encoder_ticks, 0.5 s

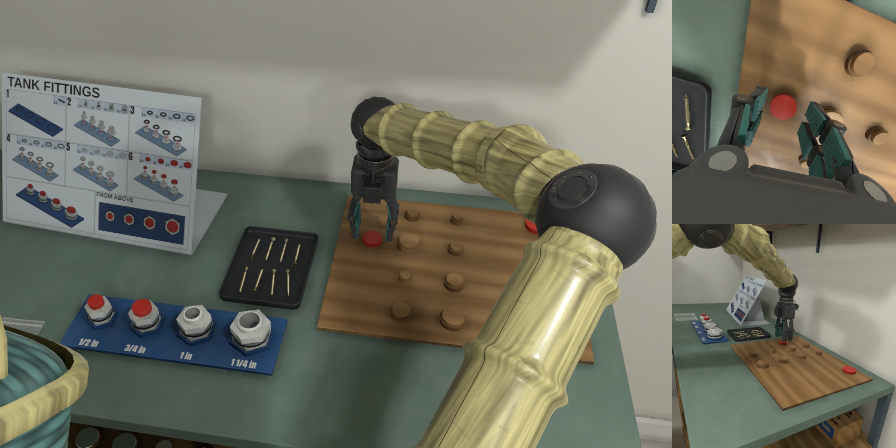R joints 122 29 46 84 -57 -70 38, 858 -198 52, 0 0 -100, -1 -100 0, 52. Torso joints 506. Base. Camera -39 -262 869, 73 11 -67, 14 -99 -1
3441,2381,2571,3005,1394,1255,2485,52,506,0,0,2048

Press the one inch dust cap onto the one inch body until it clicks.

3431,2377,2564,3007,1391,1271,2487,52,506,0,0,2048
